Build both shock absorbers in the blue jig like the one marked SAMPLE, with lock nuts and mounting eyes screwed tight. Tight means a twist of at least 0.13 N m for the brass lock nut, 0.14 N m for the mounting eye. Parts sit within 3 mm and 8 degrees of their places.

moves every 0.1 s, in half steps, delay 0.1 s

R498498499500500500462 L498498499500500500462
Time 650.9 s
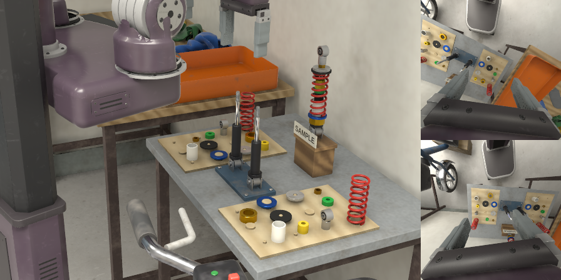C525 R519604585500600500437500578094e486495553 L478606661500600500436500577094e438499631

R500504500504510500500 L498502499499490497500
R505510503509524501500 L501510498498476492500
R507518507514540504500 L501518498494460487500
R510524511519554507500 L501522498490446482500
R513528510521562508500 L503524499488438478500
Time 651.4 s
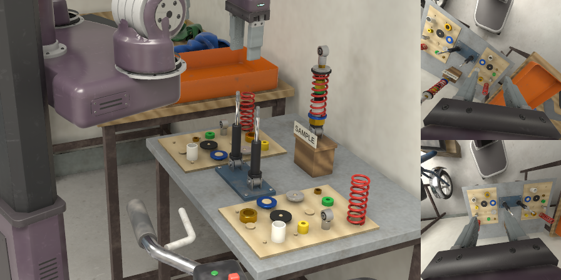C525 R521608586499600510461490592056e489496553 L478610660509600497418509556056e438500633

R514528511523564509500 L502526501485436479500
R514528511522564514500 L500526500482436480500
R516528512525564517500 L501526498479436480500
R515526514523564519500 L503526499477436481500
R514526511522564521500 L503524499474438482500
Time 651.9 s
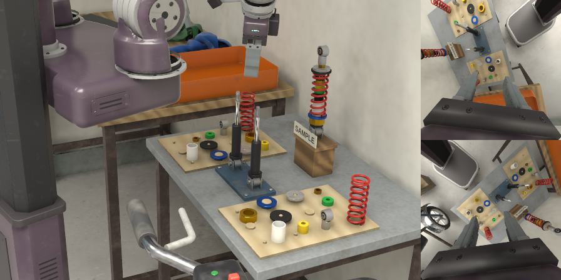C525 R525616590497595531521471593056e497501555 L479618661530595491405530497056e437504638

R514526511522562525500 L503524499471440482500
R514526511523560528500 L502524501468442483500
R515526514523558531500 L502524501466442484500
R516526512522558532500 L502522501463442484500
R516524512521556534500 L502522501460444485500
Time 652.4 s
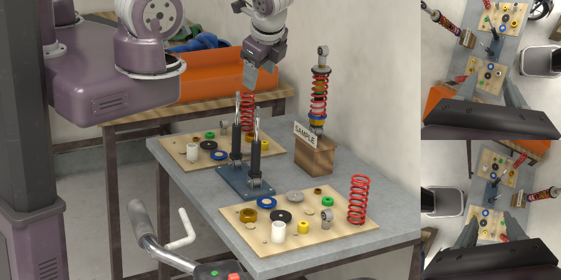C525 R529624593495586551574469559056e507511554 L480625661549586486428531439056e435511645

R514524511522556537500 L500524500459446487500
R514524511523552540500 L500524500458448488500
R513524510520548540500 L500522500458452488500
R511520509516540535500 L500518500464462490500
R509514505512528526500 L498514499472472492500
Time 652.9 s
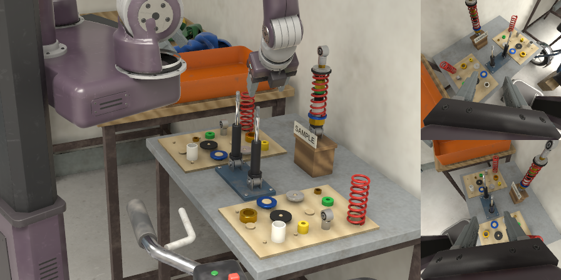C525 R533631596494574567599494515056e520522553 L480631661566573482466507406056e435521656

R502506501508516514500 L498506499483484497500
L497502498494494499500
R498498499
L498498499
hold
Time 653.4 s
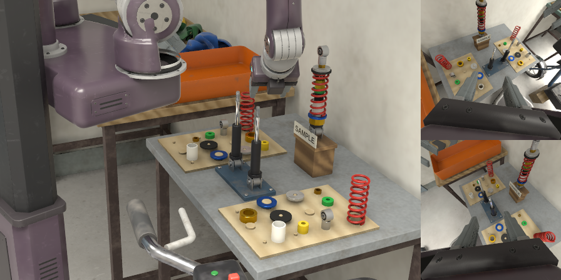C525 R533632596495571570600500508056e523524552 L480632661568571481473500404056e434523659

hold
L498498499
L497496498
R497496498
hold
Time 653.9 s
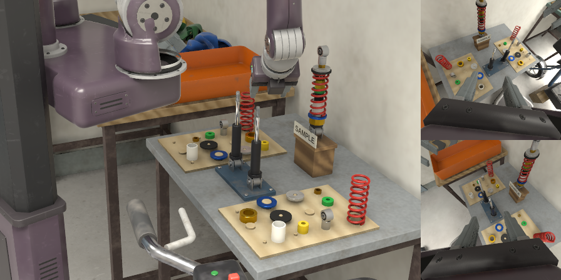C525 R533632596495571570600500508056e522524552 L480632661568571481473500404056e434523659

hold
hold
B500504494
B501513480
B503526462
R494498503500500500500 B505536448
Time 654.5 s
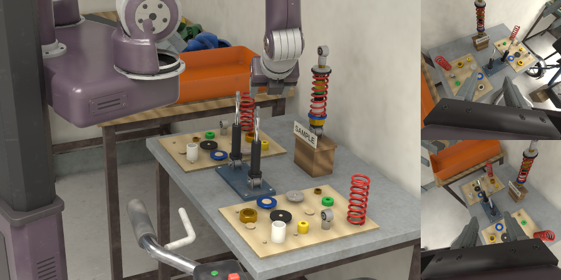C525 R533632594497571571600500504056e518524552 L482632661567571479469500405056e436523663

B506541441
B505541440
B504536447
B503527461
B502514479
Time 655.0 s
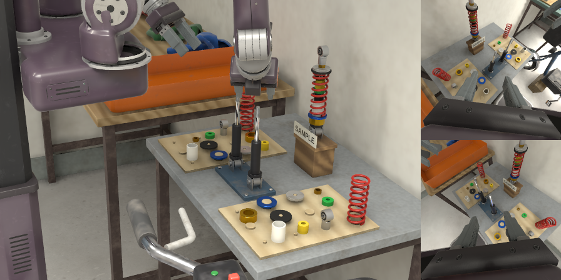C525 R525632593512571569599500484056e504524552 L489632669562571465451500413056e445523677

hold
hold
hold
hold
hold
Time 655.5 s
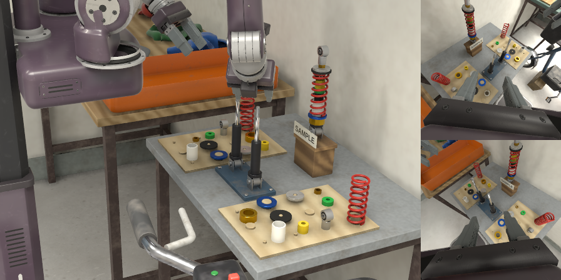C525 R526632591513571570598500482056e504524552 L491632668561571464449500414056e446523678

hold
hold
hold
hold
R498504499e500506500 L498504499e500506500
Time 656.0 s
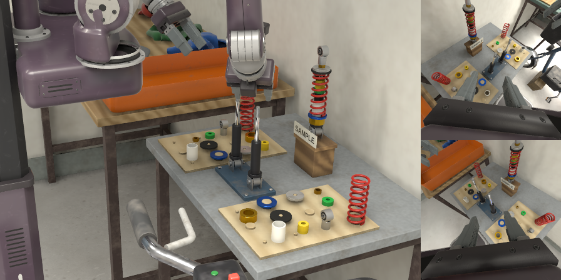C525 R525632592513571569598500482056e504524552 L491632668561571464449500414056e446523678

R498518499e500520500 L498520499e500520500
R498536499e500538500 L498536499e500538500
R498548499e502548501 L498546499e501548502
R498550499e504550501 L498550499e501550502
R496546499e502546501 L498546499e500548500
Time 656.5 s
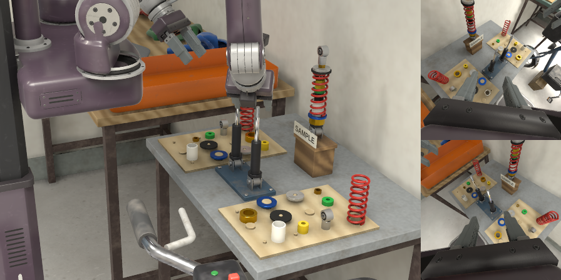C525 R525642592513571569598500482056e504534552 L491642668561571464449500414056e446533679

R496536499e494538500 L498534499e497538495
R498518499e494522500 L496518499e497522495
R498504499
hold
hold
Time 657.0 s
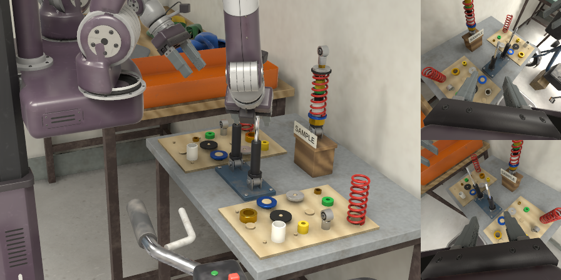C525 R525647592513571569598500482056e504539552 L491647668561571464449500414056e446538678

hold
hold
E507507
E522520
E534532
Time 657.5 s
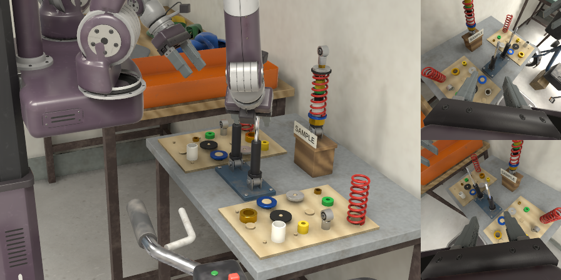C525 R525647592513571569598500482056e504539552 L491647668561571464449500414056e446538678

E532529
hold
hold
hold
hold
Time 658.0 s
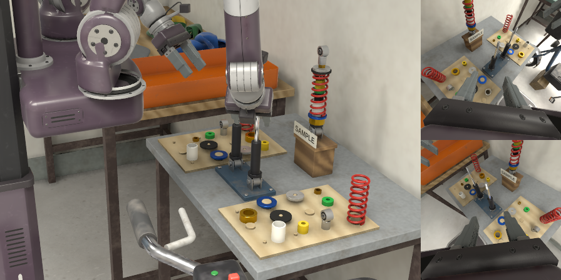C525 R525647592513571569598500482056e504539552 L491647668561571464449500414056e446538678

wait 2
R497520497500496500500 L512514508500494500500
R497544497500494500500 L527532517500488500500
R498570495500490500500 L541550525500484500500
R499586493500488500500 L552560535500478500500
R497594492500486500500 L557568539500476500500
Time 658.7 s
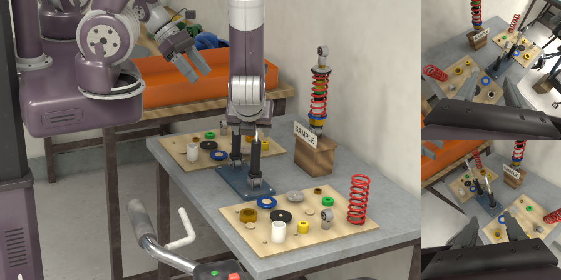C525 R525658591508571570599500488056e512552551 L497655673564571469457500410056e453548681

R494596493498486499500 L557568539501474498500
R494596493499486497500 L555568538501474498500
R495596491499486497500 L554568540503474499500
R497594492498488499500 L556570541502474501500
R497586492498488499500 L557570539500474500500
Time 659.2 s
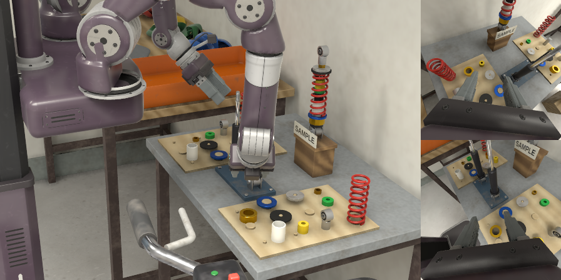C525 R525687590498570571600500502056e521578549 L515676684569571485480499402056e463567683

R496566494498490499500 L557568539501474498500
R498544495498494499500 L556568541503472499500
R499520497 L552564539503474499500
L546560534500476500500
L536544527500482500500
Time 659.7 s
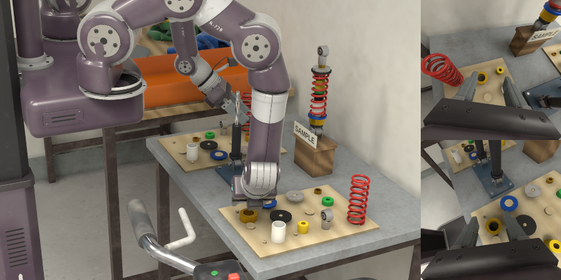C525 R525697589494571571600500508056e522588549 L528693693571571499500499400056e471587681

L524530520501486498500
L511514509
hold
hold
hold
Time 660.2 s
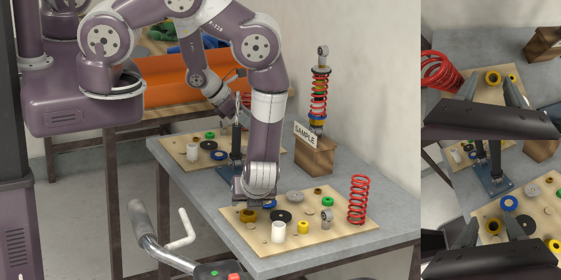C525 R525697589495571570600500508056e522588549 L533699697571570505508499400056e472593680

hold
L502478501503504503500
L503462497506510507500
L510468492513526515500
L518484489519542522500
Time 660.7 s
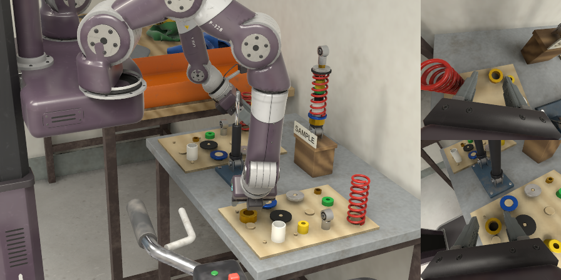C525 R525697589495571570600500508056e522588549 L534694696568573503502503400056e473586680

L521496488521550527500
L518502489518552528500
L514506489516554527500
L509508489514554526500
L503512488512556527500
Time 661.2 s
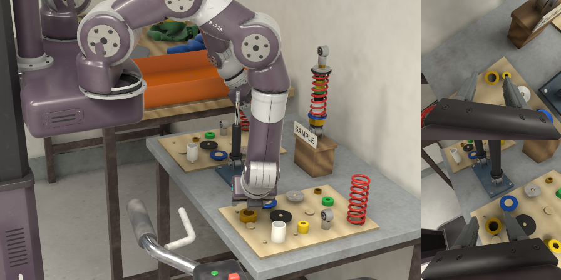C525 R525697589495571570600500507056e522588549 L539695694548587489454514412056e482584681

L500514491510556526500
L495518496508554526500
L494520499506550525500
L491516500504540520500
L491510500502528514500
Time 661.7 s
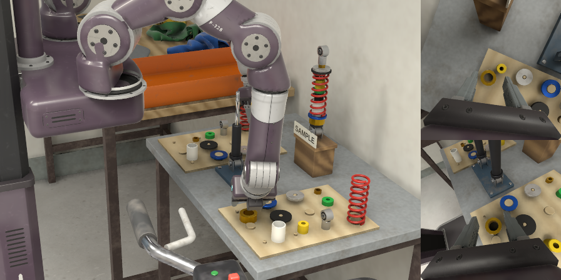C525 R525697589495571570600500507056e522588549 L540699692518596479417504445056e484598679

hold
hold
L498498499
hold
hold
hold
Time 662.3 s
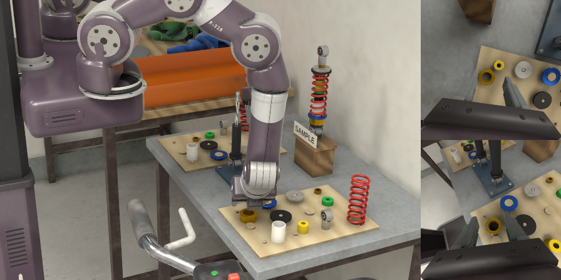C525 R525697589495571570600500507056e522588549 L539701692512597478412500452056e484602678

L500506504502490501503
L503512508504480502500
L502514510505474504495
L502514510505476502500
L500522504504486502500
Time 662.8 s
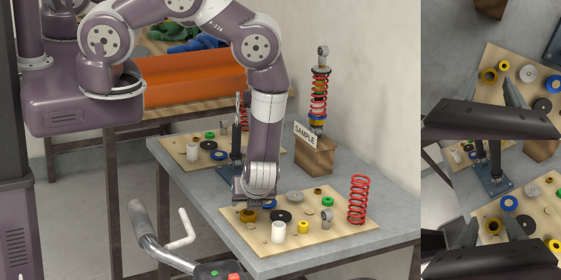C525 R525697589495571570600500507056e522588549 L540704694513598483422500437054e484606677

L499528502
L498524499
L496512498
L496504498
hold
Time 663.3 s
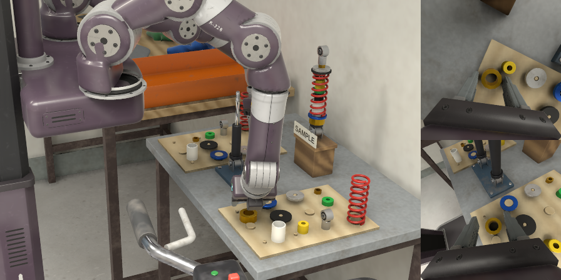C525 R525697589495571570600500507056e522588549 L540709694513598484423500437054e481617675

hold
L496496498500500500460
L496496498500500500460
L496496498500500500460
L498496499501500498490
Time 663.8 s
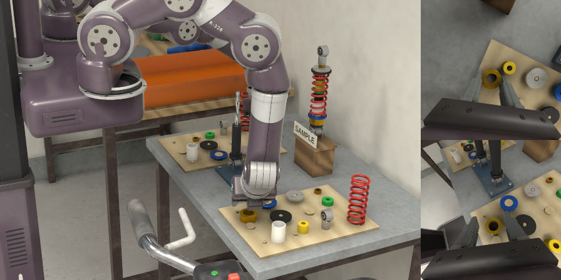C525 R525697589495571570600500508056e522588549 L540709694513598484423500437040e481617675

L496498498501500498490
L496498500500500500490
hold
hold
hold
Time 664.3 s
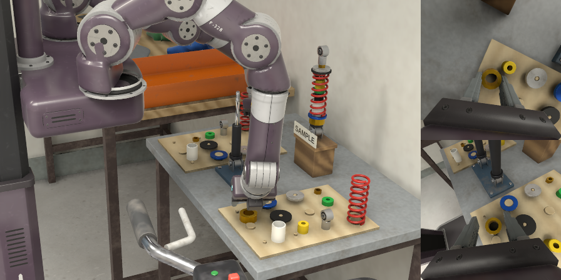C525 R525697589495571570600500508056e522588549 L540709694513598484423500437040e481617675

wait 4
L496496498
hold
hold
hold
L496482500500498500500
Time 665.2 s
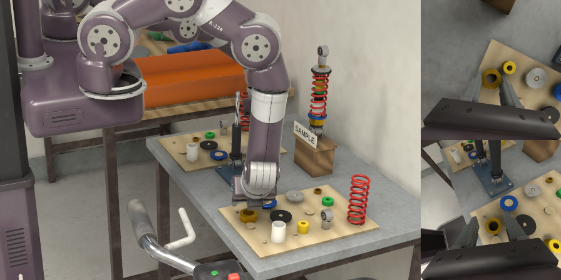C525 R525697589495571570600500508056e522588549 L540709694513598484423500437040e481615676

L496464500500494500500
L496444500500478500500
L488436497500462500500
L468446494500450500500
L445470490499444502500
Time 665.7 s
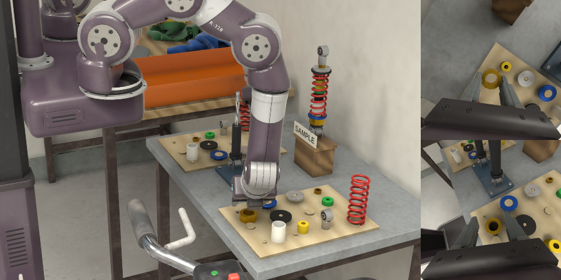C525 R525697589494571571600500508056e522588549 L538697694518598488441501419040e486589678

L444508492499444502500
L458536496499448502500
L477544498497460501500
L491538500500474500500
L497532501501486498500
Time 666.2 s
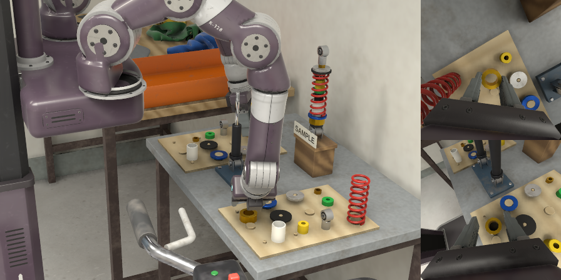C525 R525697589495571570600500508056e522588549 L529704693520598495478500403040e485588678

L500524500
L498516499500500500500
L498510499
L498506499
L498502499500500500516
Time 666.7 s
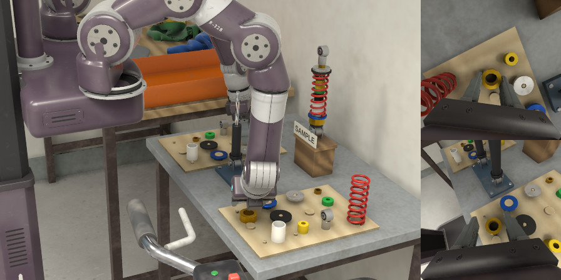C525 R525697589495571570600500507056e522588549 L529709693520598496480500402041e485592678

hold
hold
hold
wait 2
L501494498498500490500
L501488498497500483500
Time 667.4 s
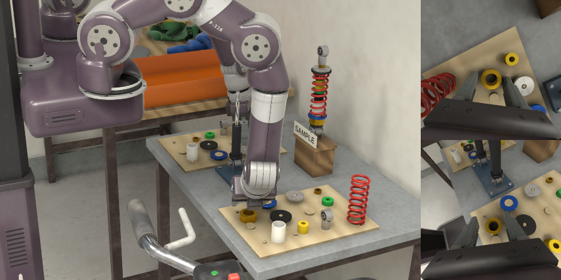C525 R525697589495571570600500508056e522588549 L529709693522597495480500402056e485592678

L502484501496500476500
L501482498495500472500
L503480499494500469500
L502476501493498466500
L500478500493498466500e458510505
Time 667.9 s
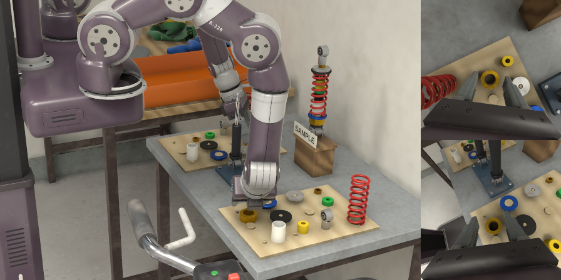C525 R525697589495571571600500508056e522588549 L530705693543590492480500402056e476591680

L500478500493500466500
L501480498494500469500
L499480497495500472500
R498498499 L498484499496500476500
L498490499496500485500
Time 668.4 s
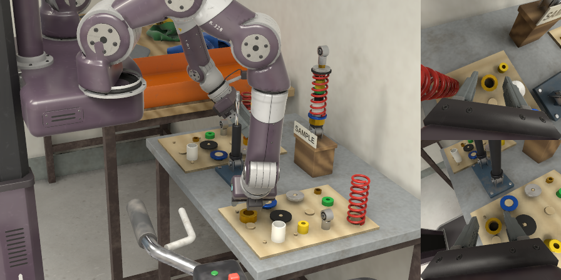C525 R525697589495571570600500508056e522588549 L530699692566574488481501402056e468594681

L498494499499500493500
hold
hold
hold
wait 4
L501500498
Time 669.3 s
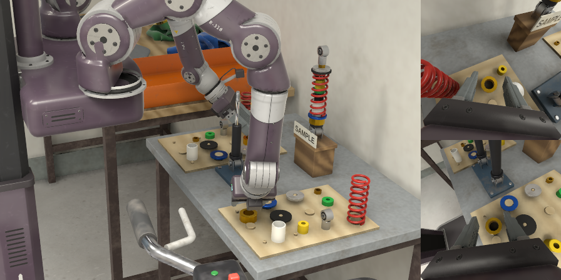C525 R525697589495571570600500508056e522588549 L530699692569571487481501402056e467594682

hold
L498498499
hold
R498500499 L498500499
R499510502 L503510499498500499500
R501522503 L506520496
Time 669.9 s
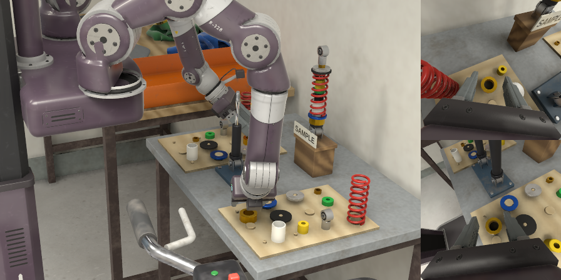C525 R525699589495571570600500508056e522589549 L531701692569571487481500402056e467596682

R501528503 L505528498
R500528500 L502528501
R498522499 L498520499
R496512498 L498510499
hold
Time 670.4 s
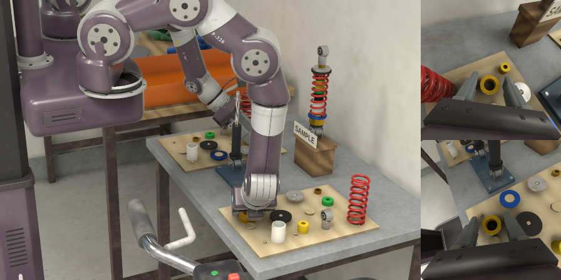C525 R525705589494571571600500508056e522595549 L532706692569571486481500402056e468602681

R498500499 L497500501
hold
R500498500500500500460 L498498499500498500460
R500498500501500498460 L498498499500498500460
R498498499501500498460 L498498499500500500460
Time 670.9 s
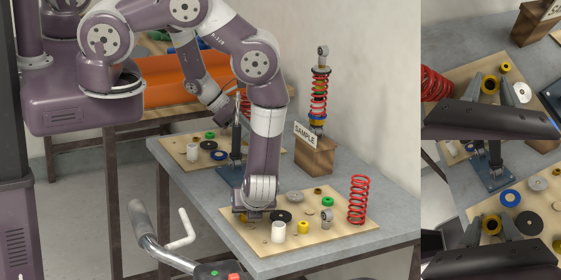C525 R525705589495571571600500508040e522596549 L532706692570571487482500402040e468603681

R498498499500500500490
R498498499500500500490 L498498499
R498498499500500500490
hold
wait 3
R499482502 L497480497500502500500
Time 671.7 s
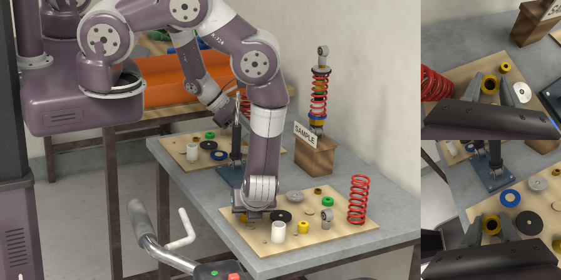C525 R525705589495571571600500508040e522596549 L532706692569571487482500402040e468603681

R499462506 L495460491500504500500
R501440518 L492436474501510498500
R502424529 L487422457500518500500
R502408538 L485410447500524500500
R503402541 L483404442498526499500
